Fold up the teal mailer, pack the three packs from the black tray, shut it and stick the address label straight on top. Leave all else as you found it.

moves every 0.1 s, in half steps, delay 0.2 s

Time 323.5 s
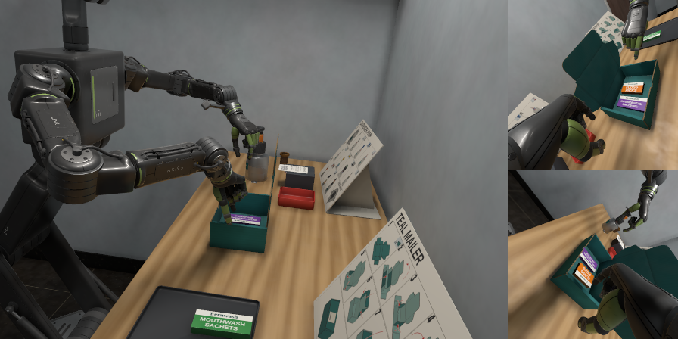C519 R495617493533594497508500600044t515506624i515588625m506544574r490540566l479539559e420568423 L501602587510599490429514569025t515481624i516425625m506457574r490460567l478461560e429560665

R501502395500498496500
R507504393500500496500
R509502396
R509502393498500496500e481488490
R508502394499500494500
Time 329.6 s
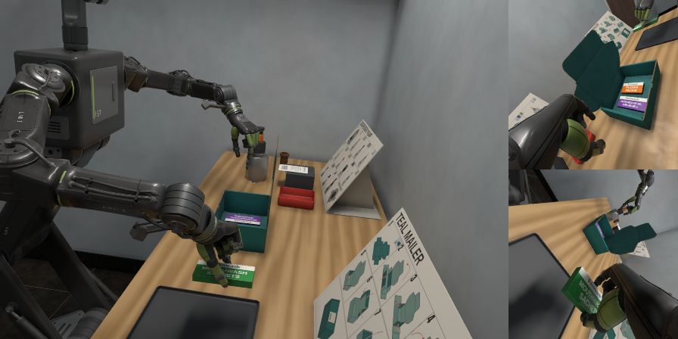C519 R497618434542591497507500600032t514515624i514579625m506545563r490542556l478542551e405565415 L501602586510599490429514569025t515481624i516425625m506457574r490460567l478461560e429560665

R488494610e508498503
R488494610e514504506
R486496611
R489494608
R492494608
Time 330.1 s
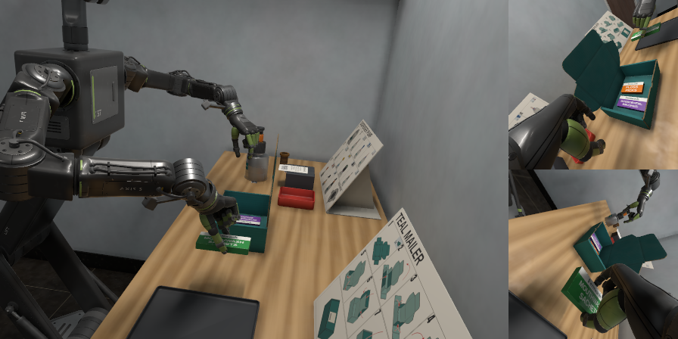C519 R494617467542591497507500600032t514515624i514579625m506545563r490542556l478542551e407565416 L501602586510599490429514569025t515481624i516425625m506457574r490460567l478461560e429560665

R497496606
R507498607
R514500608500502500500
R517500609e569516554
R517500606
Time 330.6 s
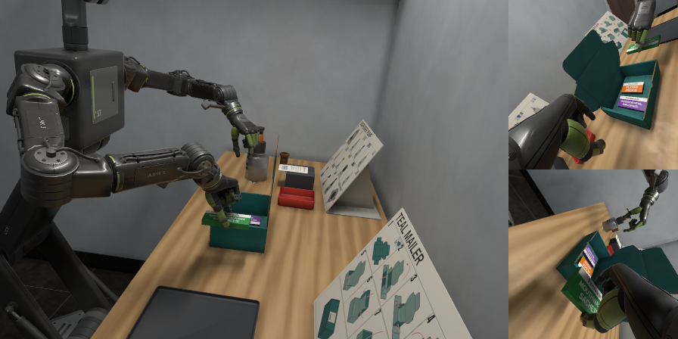C519 R495617494542591497508500600032t514515624i514579625m506545563r490542556l478542551e417569422 L501602587510599490429514569025t515481624i516425625m506457574r490460567l478461560e429560665

R517502604
R516508600
R516532573
R515560542
R513580516t501523496i503478496r500501500
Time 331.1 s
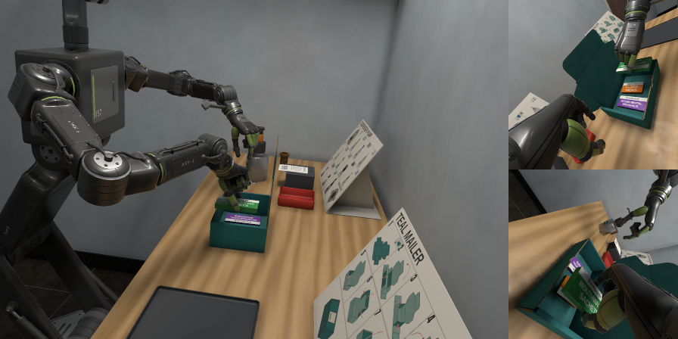C519 R501621523542591496508500600032t514515624i514579625m506545563r490542556l478542551e436576442 L501602587510599490429514569025t515481624i516425625m506457574r490460567l478461560e429559665

R510582502
R505568497
R499548498
R496524497
R496508497
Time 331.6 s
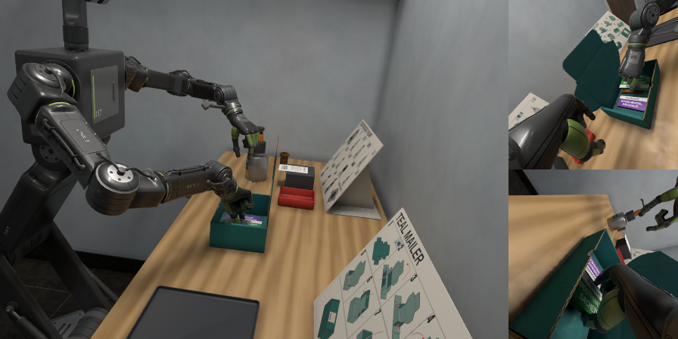C519 R504640526542591497508500600032t513515624i516579626m506545563r490543556l478542551e435584447 L501602587510599490429514569025t515481624i516425625m506457574r490460567l478461560e429559665

hold
hold
R499498498500500500500
hold
hold
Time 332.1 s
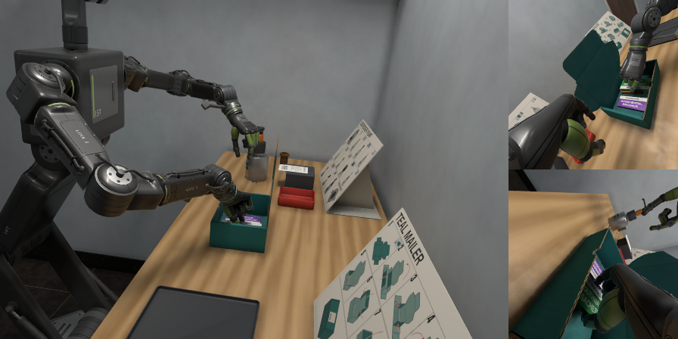C519 R504640526543590497508499600032t513515624i515579625m506545563r490543556l478542551e435585448 L501602587510599490429514569025t515481624i516425625m506457574r490460567l478461560e429559665

hold
hold
R497498499
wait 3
Rt502517497i501483497
Rt501506500i500494500
Rt500499500i500501500
R499498498t500497500i500503500
Rt500496500i500505500
Rt501492500i500508500m500499505r500498503l501498503
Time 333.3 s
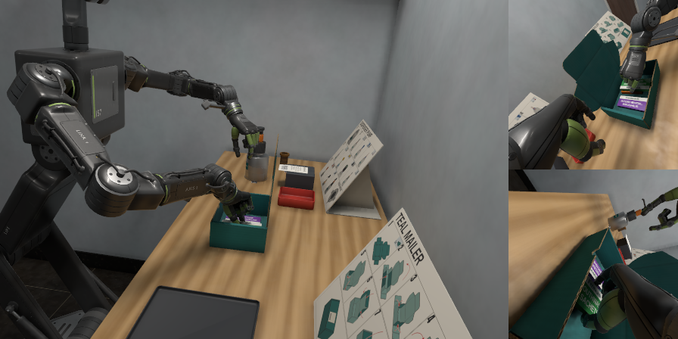C519 R504640526543590497508499600035t513513624i515580626m506545563r490543556l478542551e435585448 L501602587510599490429514569025t515481624i516425625m506457574r490460567l478461560e429559665

Rt502494500i500505500m500498507r500499503l501497504
Rt502497500m500498508r500498507l500499504
R497494499m500500506r500500504l500499502
R496476497m500501504r500500502l500500502
R494452497498500501500t500501500r500500502
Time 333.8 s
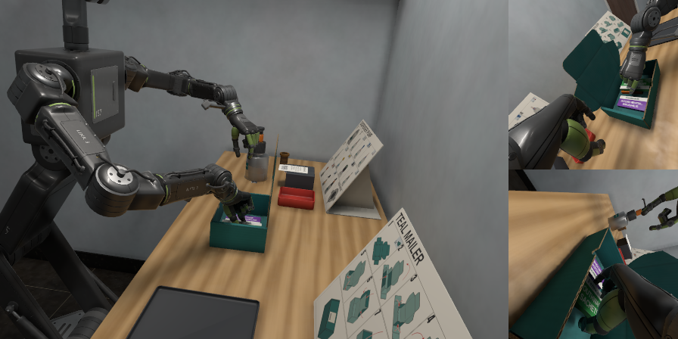C519 R504640526543590497508500600044t515506624i515587626m506543571r490541561l478540555e435585448 L501602587510599490429514569025t515481624i516425625m506457574r490460567l478461560e429559665

R489428497l500500502
R485414492m500500501r500500502
R482424475r500500502l500500502
R480444454
R480470427r500499501
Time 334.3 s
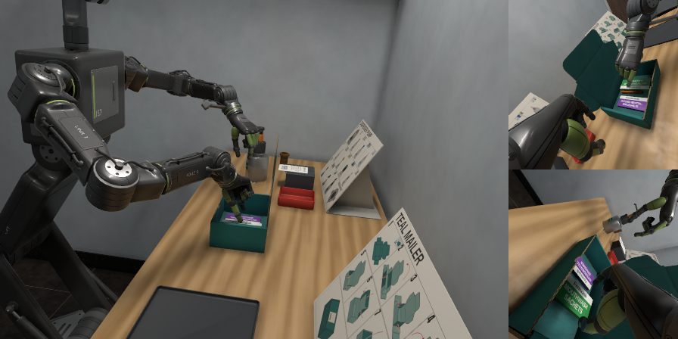C519 R502624525542590496508500600043t515507624i515587626m506544574r490541564l478540557e435578442 L501602587510599490429514569025t515481624i516425625m506457574r490460567l478461560e429559665

R479486409r500499501l501500501
R480492402
R480492402
R479494405501498502500l500499501
R478494412500496500500
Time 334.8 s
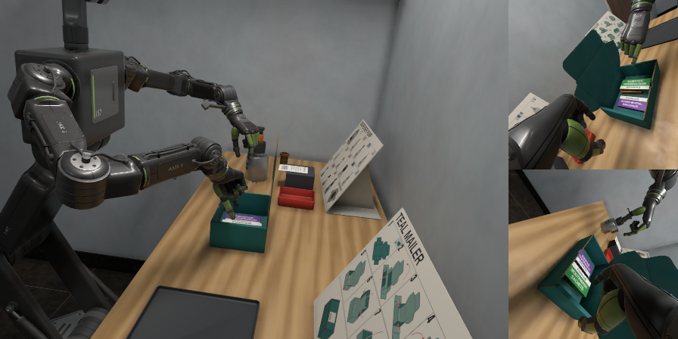C519 R496618503542590496508500600043t515507624i515587626m506544574r490540566l479540559e422572427 L501602587510599490429514569025t515481624i516425625m506457574r490460567l478461560e429559665

R480496445500488500500
R483496484500480500500e494488492
R490498503500486500500
hold
R498498501
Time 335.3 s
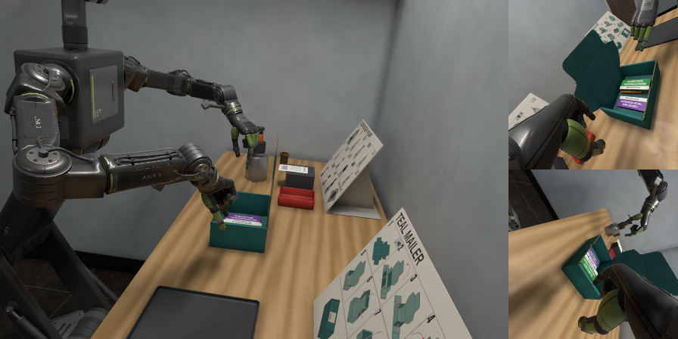C519 R491617488543590501498500600043t515507624i515587626m506544574r490540566l478539560e414568420 L501602586510599490429514569025t515481624i516425625m506457574r490460567l478461560e429559665

hold
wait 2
R497498499 L497498499
R496500497
hold
R497498499
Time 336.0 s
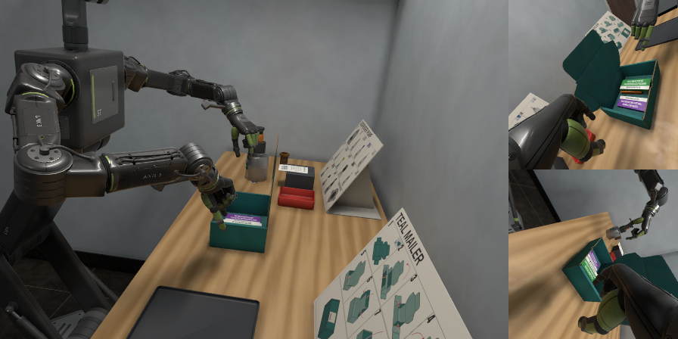C519 R491617489543590501497500600043t515507624i515587626m506544574r490540566l478539560e414568420 L501602586510599490429514569025t515481624i516425625m506457574r490460567l478461560e429559665

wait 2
B501501495
B505504482
L499498498 B509507467
B510508462
B508507471
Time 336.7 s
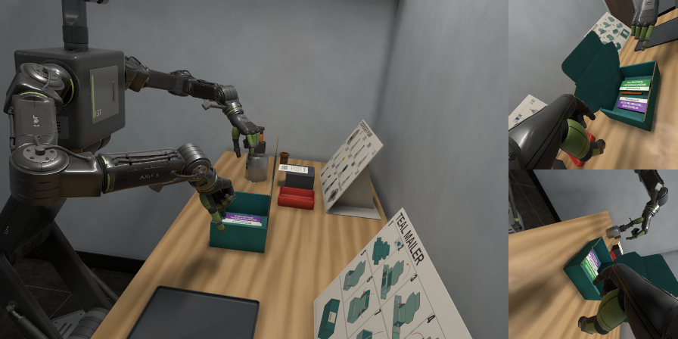C519 R490617486543590500500500600043t515507624i515587626m506544574r490540566l478539560e412568420 L502602584510599490431514571025t515481624i516425625m506457574r490460567l478461560e433559664

B504503487
R491496500500500500500
hold
hold
hold
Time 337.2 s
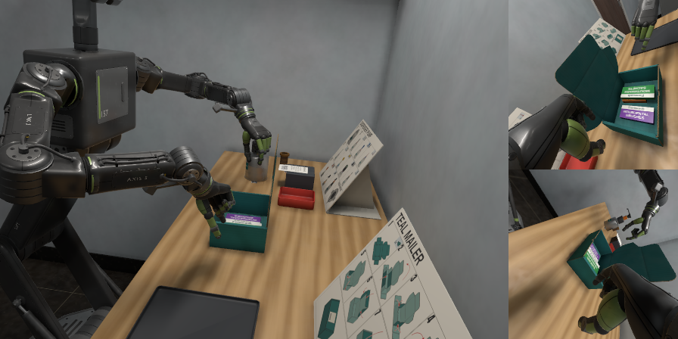C519 R489617479542591497508500600043t515507624i515587626m506544574r490540566l478539560e405568419 L510602576509599489437514576025t515481624i516425625m506457574r490460567l478461560e446559661

L503500501
hold
hold
R497496499
hold
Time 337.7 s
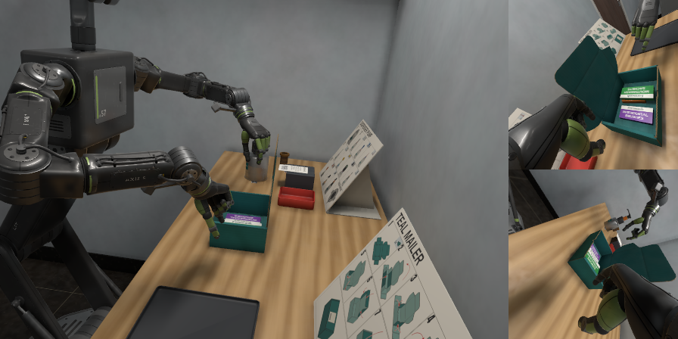C519 R489617479542591497508500600043t515507624i515587626m506544574r490540566l478539560e406568420 L510602576509599489437514576025t515481624i516425625m506457574r490460567l478461560e446559661

R499498503504504503500t500507500i500494500 L497490495499496498500
R503498510513522511500t500502500i500498500 L496460480492486489500
R505498518522538520500t501509500i501491500m500500498r500500498l501501498 L493430465485474481500
R507496521526546523500t500504500i500495500m499500500r500501500l501500500 L489416458482468478500
R507496521526548523500r500500501 L491418457481468476500
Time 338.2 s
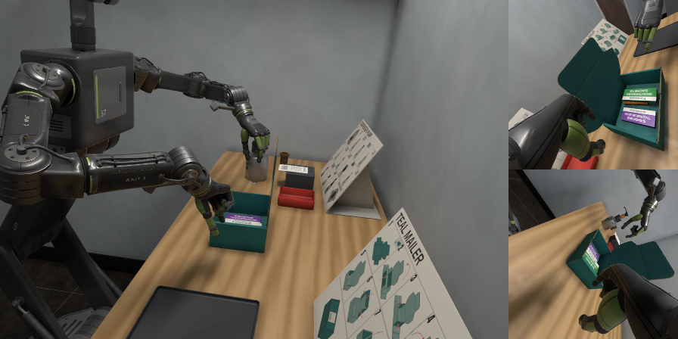C519 R490617481536593498519494598038t515510624i515583626m506544574r490540566l478539560e406569420 L509597573516598486432521571025t515481624i516425625m506457574r490460567l478461560e446559661

R508498520527548522500t500503500i500497500m500500501r500500501l500500501 L496422454481470476500
R508498520527546522500i500495500 L503430453482472475500
R508498520526546524500t501512499i501486498m501500498r500500497l500500498 L513440448482474475500
R506498520526546524500t500504499i500495499m501500500r500500499l500500499 L524454442485478476500
R506498520527546522500t500499500i500504500m500500501l500500501 L537468437487482475500
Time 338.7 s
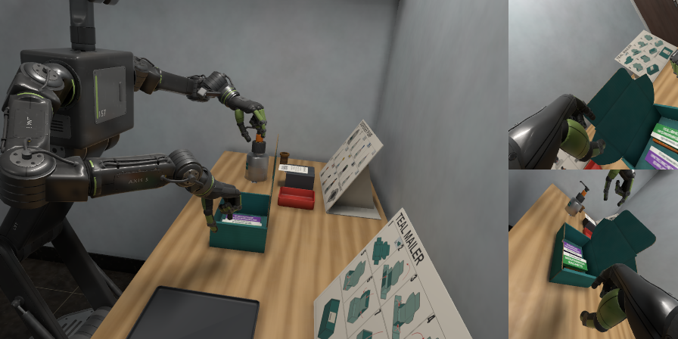C519 R492617487517598511562480576027t515517624i515575626m506544574r490540566l479539560e408571422 L510576560542588478424548544025t515481624i516425625m506457574r490460567l478461560e455565652

R506498520527548522500i499508501r500500501l500500501 L549478434489486474500e545538422
R506500520526548524500 L552486432488488473500e538534421
R506498520526546524500 L549488438489488474500
R504500520526548524500 L528494463494494485500
R505502522526548523500
